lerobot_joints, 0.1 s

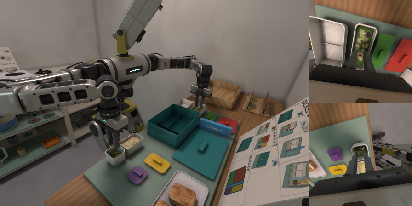R joints 94 85 -87 140 -85 94 -34, 276 -293 95, 0 0 -100, -100 2 0, 20. L joints 86 59 -84 116 -91 93 -35, 394 241 72, 0 0 -100, 100 -3 0, 20. Torso joints 383. Base. Camera 607 -533 449, -51 74 -44, 81 58 4
{"right_j1.pos": 93.6, "right_j2.pos": 85.1, "right_j3.pos": -86.7, "right_j4.pos": 140.0, "right_j5.pos": -84.5, "right_j6.pos": 94.1, "right_j7.pos": -33.6, "right_grip.pos": 19, "left_j1.pos": 86.0, "left_j2.pos": 59.5, "left_j3.pos": -84.4, "left_j4.pos": 115.9, "left_j5.pos": -90.8, "left_j6.pos": 93.2, "left_j7.pos": -35.4, "left_grip.pos": 18, "t1.pos": 383.1, "forward.pos": 0.0, "left.pos": 0.0, "turn_left.pos": 0.0}

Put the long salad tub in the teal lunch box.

{"right_j1.pos": 93.6, "right_j2.pos": 85.1, "right_j3.pos": -86.7, "right_j4.pos": 140.0, "right_j5.pos": -84.5, "right_j6.pos": 94.1, "right_j7.pos": -33.6, "right_grip.pos": 19, "left_j1.pos": 85.0, "left_j2.pos": 59.7, "left_j3.pos": -84.8, "left_j4.pos": 115.9, "left_j5.pos": -91.9, "left_j6.pos": 92.2, "left_j7.pos": -35.7, "left_grip.pos": 18, "t1.pos": 383.1, "forward.pos": 0.0, "left.pos": 0.0, "turn_left.pos": 0.0}
